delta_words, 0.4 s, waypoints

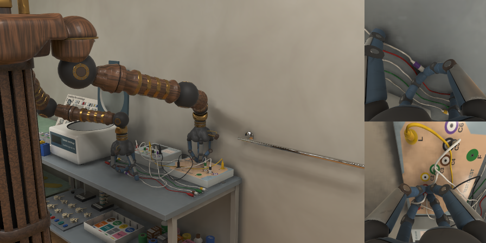R 85 686 1946, 0 100 0, -100 0 -3, 5, tips 0 -11 178, 11 1 178, 1 13 178, -14 0 177. L -315 747 1934, 1 100 0, -79 1 -62, 0, tips 0 7 164, 126 0 172, 0 -8 164, -130 0 170. Base. Camera 755, 0 24 97, 100 1 0

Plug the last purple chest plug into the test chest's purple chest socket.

R left 1 down 2 away 1 tipaway 0 open 42t500477501i524498501m498521501r479499502 L right 1 up 12 away 2 tipaway 0t500481481i492500504m500528472r505499502 B500500500
